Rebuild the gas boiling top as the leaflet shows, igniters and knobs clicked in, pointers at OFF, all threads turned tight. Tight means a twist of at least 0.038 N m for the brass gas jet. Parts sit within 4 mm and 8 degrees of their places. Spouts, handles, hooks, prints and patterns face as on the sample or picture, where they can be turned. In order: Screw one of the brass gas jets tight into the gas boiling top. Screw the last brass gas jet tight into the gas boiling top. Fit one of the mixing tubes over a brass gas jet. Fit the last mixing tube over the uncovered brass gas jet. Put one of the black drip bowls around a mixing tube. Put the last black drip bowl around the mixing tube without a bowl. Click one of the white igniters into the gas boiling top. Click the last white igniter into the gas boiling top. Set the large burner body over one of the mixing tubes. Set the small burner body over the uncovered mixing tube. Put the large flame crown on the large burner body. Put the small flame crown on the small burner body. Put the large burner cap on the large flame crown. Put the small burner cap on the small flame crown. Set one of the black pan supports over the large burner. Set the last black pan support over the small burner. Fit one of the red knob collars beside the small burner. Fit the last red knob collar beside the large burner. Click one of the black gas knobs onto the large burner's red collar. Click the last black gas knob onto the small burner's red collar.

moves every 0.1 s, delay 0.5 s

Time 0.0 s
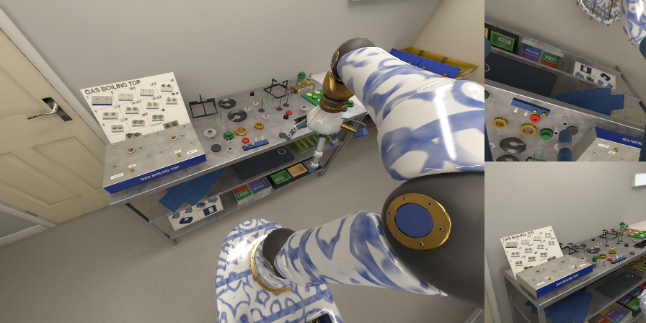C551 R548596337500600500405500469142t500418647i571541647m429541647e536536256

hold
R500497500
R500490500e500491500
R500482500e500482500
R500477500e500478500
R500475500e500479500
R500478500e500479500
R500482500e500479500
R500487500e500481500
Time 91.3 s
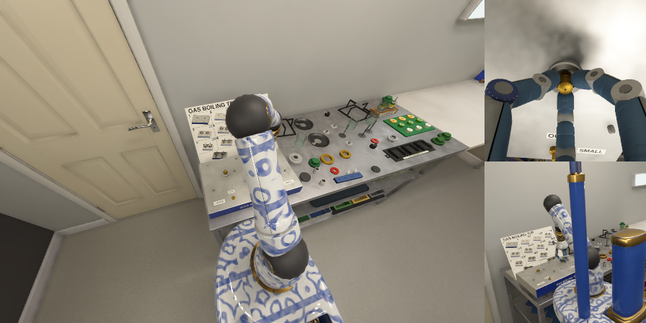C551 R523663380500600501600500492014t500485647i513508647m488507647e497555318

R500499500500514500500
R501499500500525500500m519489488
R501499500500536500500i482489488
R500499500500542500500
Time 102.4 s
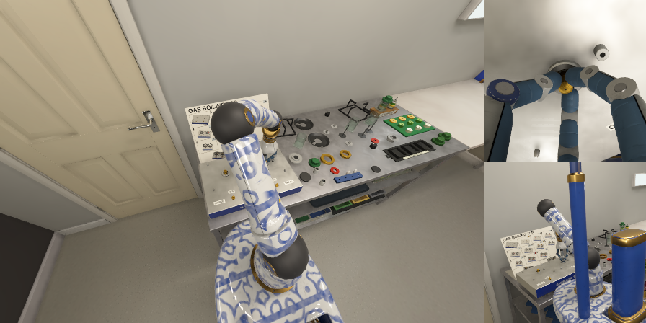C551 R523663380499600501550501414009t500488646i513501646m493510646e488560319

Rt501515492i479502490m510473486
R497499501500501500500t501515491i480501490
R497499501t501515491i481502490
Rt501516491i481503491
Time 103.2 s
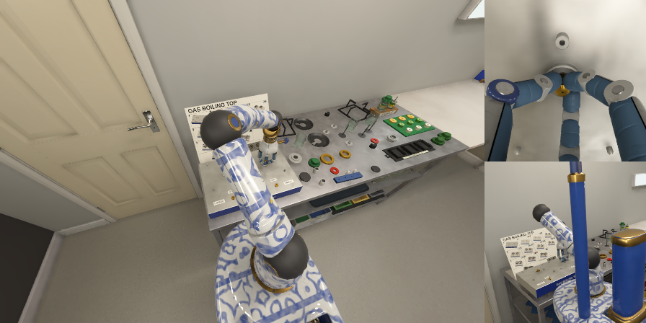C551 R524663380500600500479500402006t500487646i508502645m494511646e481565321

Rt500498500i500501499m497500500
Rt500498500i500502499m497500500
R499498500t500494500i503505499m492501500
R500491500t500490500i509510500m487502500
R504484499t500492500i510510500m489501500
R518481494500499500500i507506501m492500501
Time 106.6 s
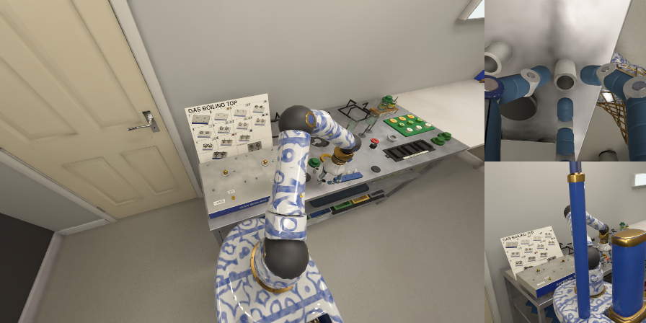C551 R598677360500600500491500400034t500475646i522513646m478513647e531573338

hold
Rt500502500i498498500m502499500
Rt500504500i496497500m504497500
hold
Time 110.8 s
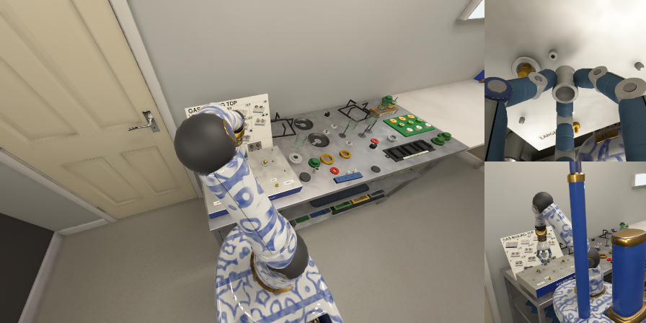C551 R486653364500600500572500431019t500482646i516509646m485508646e479550294

hold
hold
hold
R500504499499500501500i487494494m514494493
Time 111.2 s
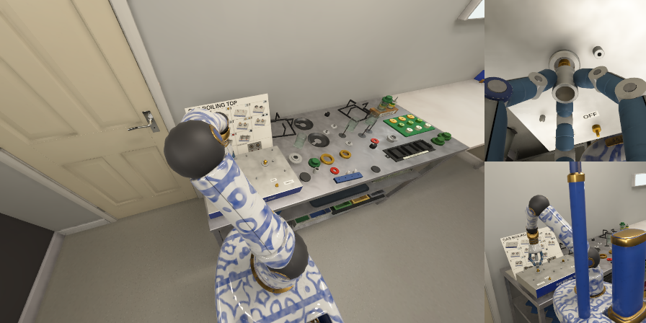C551 R473655364500600500580500441019t500482646i516509646m485508646e475552294

R500509498
R501512499
R500512500
R500511500500500501500
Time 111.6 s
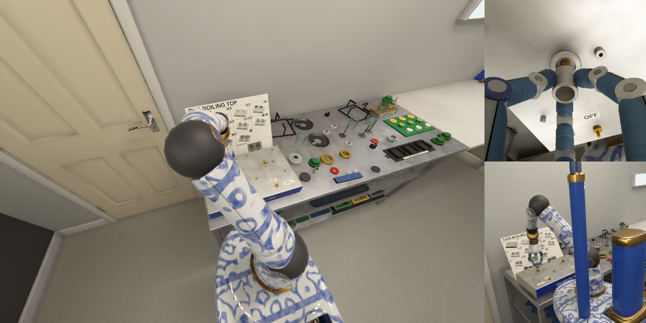C551 R472655365500600500580500441019t500482646i516509646m485508646e474553294

R500509500
R501505500
hold
hold
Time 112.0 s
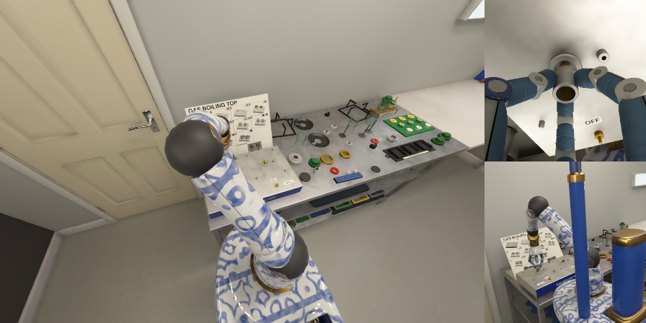C551 R473659364499600499580500441019t500483646i516509646m485509646e474554296

hold
Rt500504498i493497497m507496497
R500500500t500500501i499500500m501500500
Rt500499500i501500500m499501500
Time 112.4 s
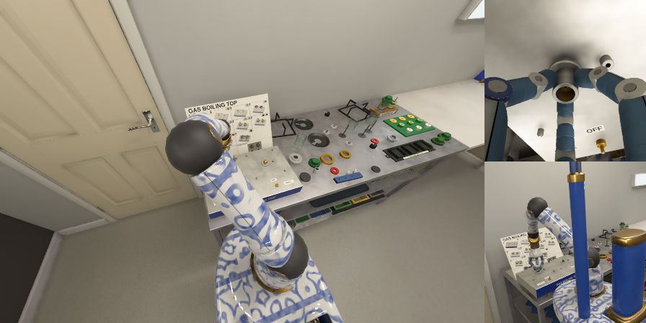C551 R473662364498600499580501441019t500483646i516509646m485509646e473555297

Rt500499500i501501500m499501500
R500500500t500498499i502501499m499501499
R500498500t500497500i502501500m498501500
R500491500t500495500i504502500m495503500
R502483500
R515478502
R529476503i501501500
R542482505500501500500
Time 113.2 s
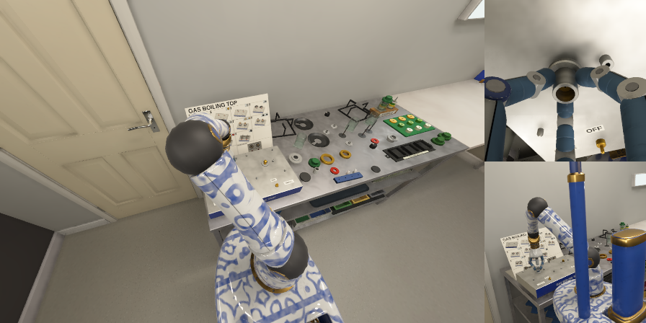C551 R473662364498600499580501441024t500480646i518510646m483510647e473555297

R550491506
R553497507500501499500
R553500507
R553502506e512502517
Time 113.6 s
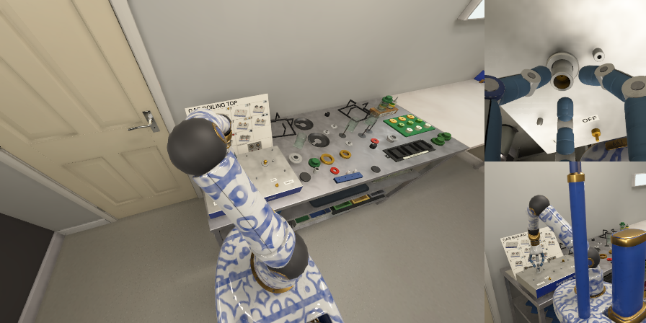C551 R475656364498600499581501441033t500476646i521512646m479512647e476552295

R553503506500501499500
R552504506
R553505507
R553506507501501500500
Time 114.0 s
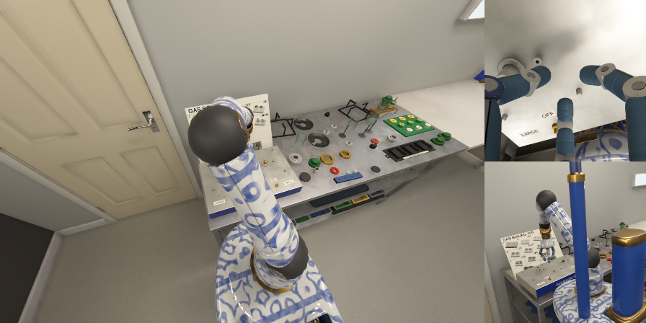C551 R496651367498600499580501440034t500475646i521512646m478513647e485548298

R553506506
R552506506500501499500
R552507507
R552508507501501499500
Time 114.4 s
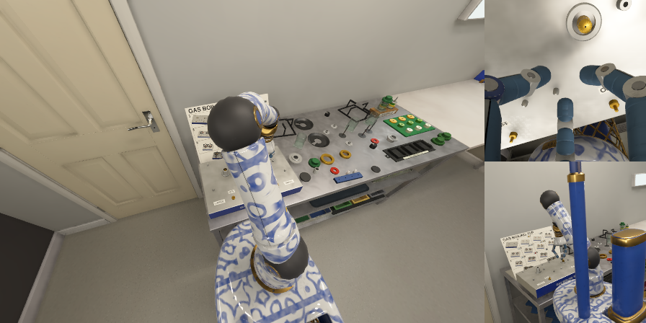C551 R520652370498600499579501439034t500475646i521512646m478513647e492549306

R553508506
R552509506
R552511506
R551513506501501499500
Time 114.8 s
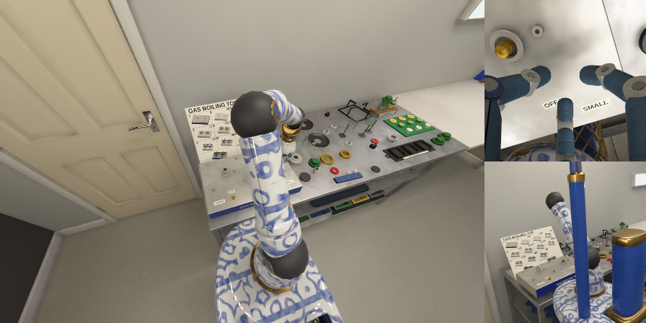C551 R543655373498600499578501438034t500475646i521512646m478513647e501552317

R549515506
R545519506501501499500e530526518
R539521505
R524520503
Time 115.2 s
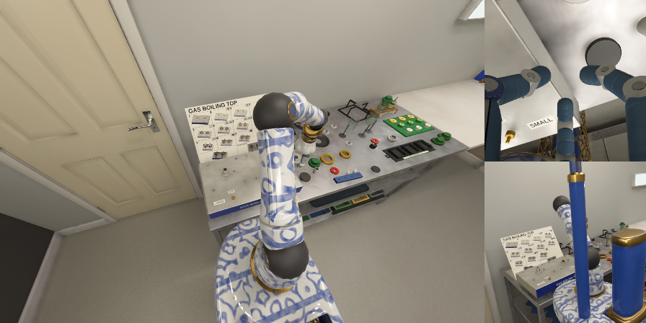C551 R566659376499600500578501437034t500475646i521512646m478513647e514559327

R510516501
R502509500
hold
hold
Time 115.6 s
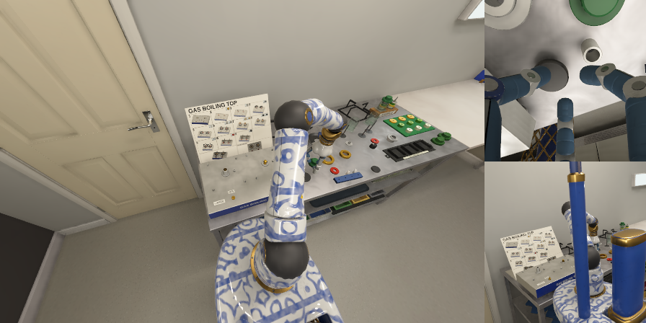C551 R588666378499600500577501436034t500475646i521512646m478513647e528569336

hold
R499507501500501500500
R499515501
R500518501
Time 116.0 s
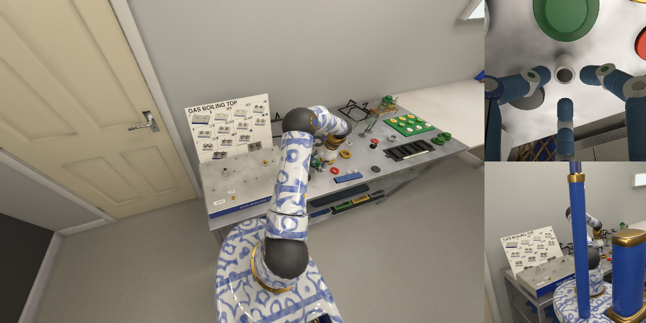C551 R595673379500600501577501436034t500475646i521512646m478513647e534575339

R500515500
R500509500
hold
hold
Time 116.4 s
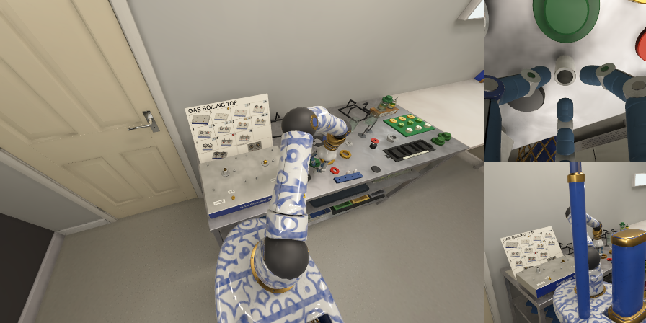C551 R595673379500600501577501436034t500475646i521512646m478513647e534576339

hold
Rt500504500i496498500m504497500
hold
Rt500504500i496498500m505497500
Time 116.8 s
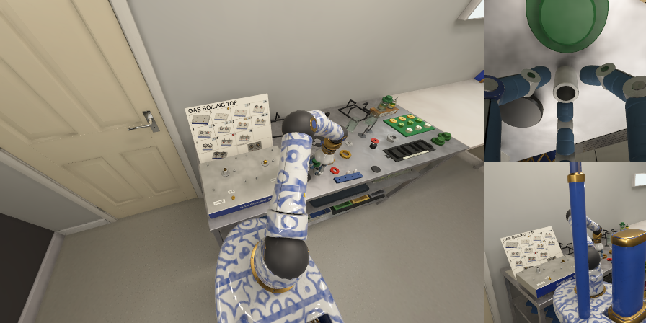C551 R595681379500600501576501435034t500475646i521512646m478513647e535579341

Rt500504501i496498501m505498500
Rt500504501i496498501m505498500
Rt500505500i495497500m505497500
Rt500502499i496497498m504498498
Rt500506497i491495495m509495495
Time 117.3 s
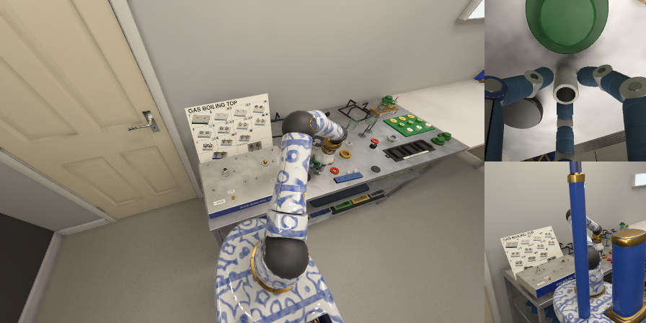C551 R595681380500600501576501435027t500479646i518511646m481510647e535579341

Rt500510495i486492492m514492492
Rt500511495i485492492m514492492
R500495500
R500488500t500510495
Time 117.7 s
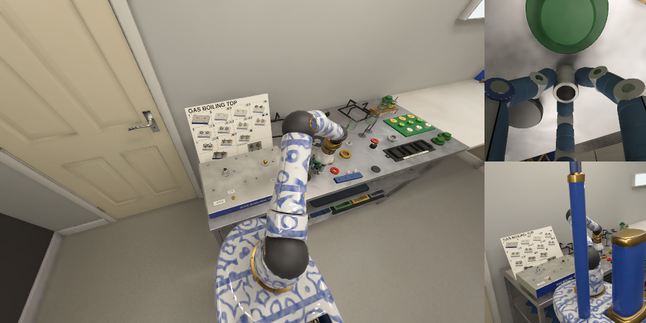C551 R595680380500600501576501435021t500482647i516510648m484509648e535579341

R494478500
R484469500500499500500
R473466500500498500500
R463469501499498500500
R457474501499498500500
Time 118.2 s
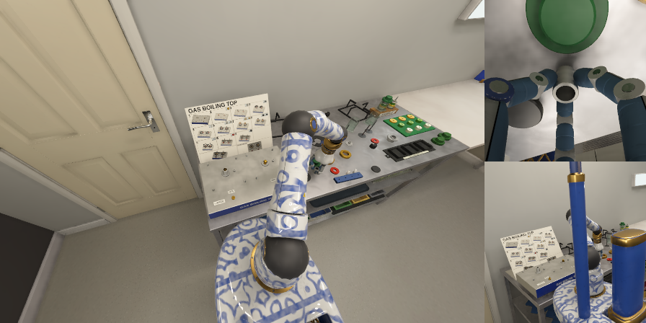C551 R595680379500600501576501435019t500483647i516509647m485508647e535578341

R453479501499497501500
R452482501500497501500e468484485
R451485501500497500500e469486484
R450487501499497500500
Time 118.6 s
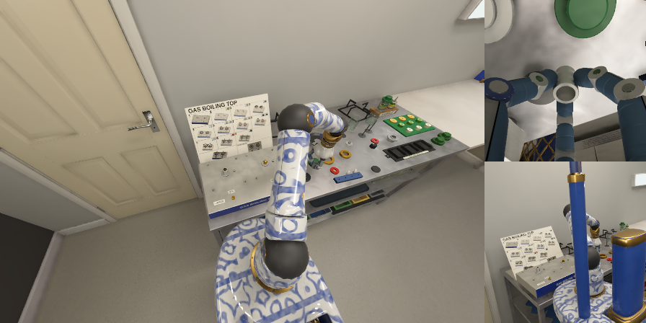C551 R588668380500600501577501437019t500483646i516509647m485508647e529570336

R450489501499497501500
R450491501499497501500
R449493502500497500500
R450496501500497500500
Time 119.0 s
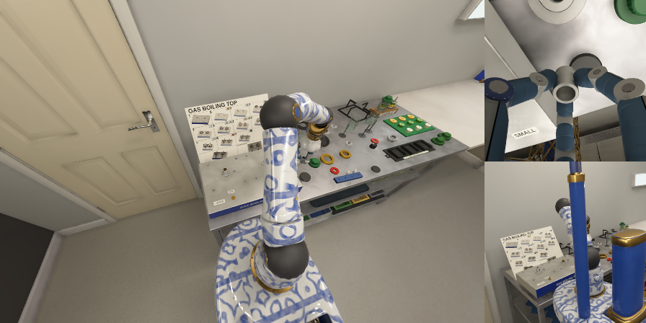C551 R571659380500600501579501439019t500483646i516509647m485508647e514561329

R454499501500497501500
R465503501500497501500
R478507501
R490506501
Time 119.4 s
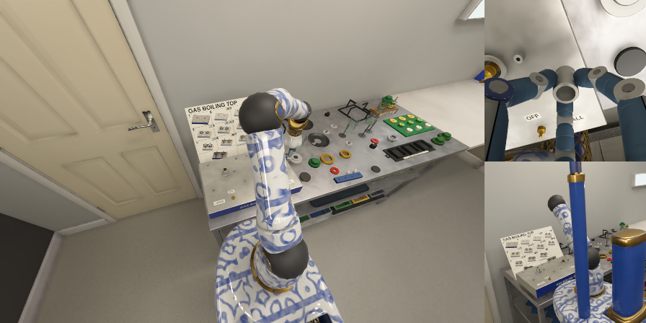C551 R546653381500600501582501443019t500483646i516509647m485508647e503555321

R497503500i485493492m514493493
hold
hold
hold
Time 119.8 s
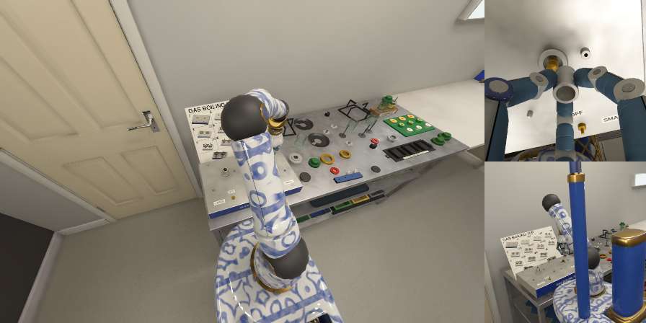C551 R526653381500600501585501447019t500483646i516509647m485508647e495554315

R500504499499500499500
R499509498
R499512499500500499500
R500513499
